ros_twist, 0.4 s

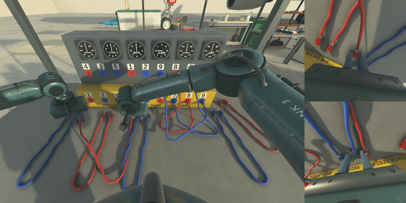R 505 73 23, 42 -5 -91, 10 100 -1, 31. L 456 322 56, 18 9 -98, -43 90 0, 14. Base. Head 0 40. Camera 115 0 444, 77 0 -64, 0 -100 0

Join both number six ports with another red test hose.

right_twist: {linear: {x: 0.010, y: -0.001, z: -0.019}, angular: {x: 0.00, y: 0.00, z: 0.00}}
right_gripper: {position: 0.031}
left_twist: {linear: {x: 0.000, y: 0.000, z: 0.000}, angular: {x: 0.00, y: 0.00, z: 0.00}}
left_gripper: {position: 0.000}
cmd_vel: {linear: {x: 0.000, y: 0.000}, angular: {z: 0.000}}
head: {pan: 0.00, tilt: 0.00}
